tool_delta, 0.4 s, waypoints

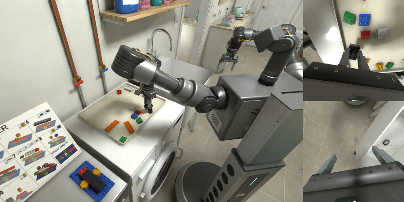R 606 590 1139, 0 100 0, -99 0 -15, 110. L -3 648 762, 1 100 1, -58 -1 81, 25. Base. Camera 733, 2 63 77, 100 -3 0

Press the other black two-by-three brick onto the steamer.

R500498501500500500500 L615459498500501447475 B500500500
